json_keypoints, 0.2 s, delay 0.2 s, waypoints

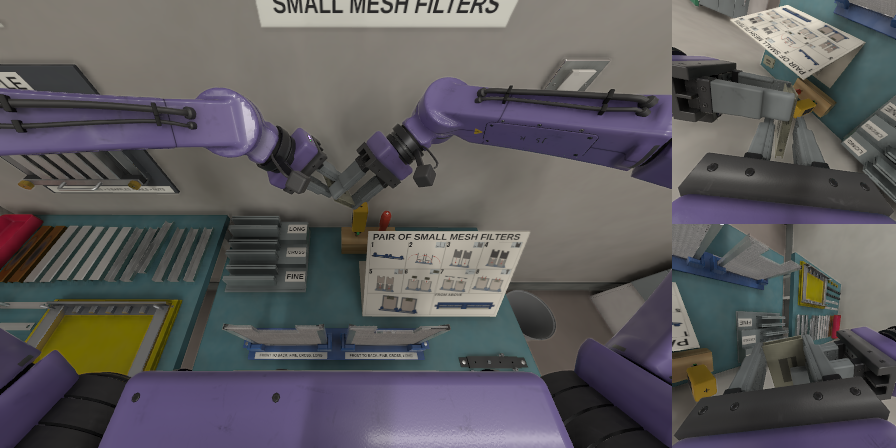R 420 -20 1123, -24 70 -67, -21 63 74, 51. L 448 8 1128, 22 -63 -74, -25 70 -67, 28. Base. Head 0 55. Camera 122 0 1451, 57 0 -82, 0 -100 0
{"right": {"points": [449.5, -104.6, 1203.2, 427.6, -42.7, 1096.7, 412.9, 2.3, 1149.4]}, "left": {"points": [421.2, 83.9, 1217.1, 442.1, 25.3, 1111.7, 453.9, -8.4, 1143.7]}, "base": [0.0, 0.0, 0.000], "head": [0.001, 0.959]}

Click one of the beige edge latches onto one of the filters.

{"right": {"points": [448.8, -105.3, 1203.7, 426.9, -40.4, 1100.4, 414.1, -1.2, 1146.1]}, "left": {"points": [420.4, 83.8, 1217.2, 445.4, 15.6, 1121.2, 450.4, 1.6, 1134.5]}, "base": [0.6, 0.0, 0.000], "head": [-0.016, 0.955]}
